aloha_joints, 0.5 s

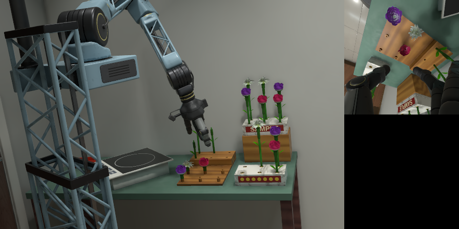R joints -37 71 -38 136 -39 -40 0, 500 -51 168, 23 -11 -97, 51 86 3, 59, tips 0 -42 176, 30 123 159, 0 40 178, -30 122 159. Torso joints 846. Camera -715 -1321 666, 63 75 -21, 74 -66 -13
[-0.641, 1.240, -0.660, 2.374, -0.678, -0.706, 0.006, 0.39, 0.000, -0.042, 0.176, 0.030, 0.123, 0.159, 0.000, 0.040, 0.178, -0.030, 0.122, 0.159, 0.846]

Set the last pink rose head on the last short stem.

[-0.670, 1.371, -0.597, 2.309, -0.556, -0.737, 0.008, 0.39, 0.000, -0.043, 0.176, 0.030, 0.125, 0.157, 0.000, 0.041, 0.178, -0.030, 0.125, 0.157, 0.846]
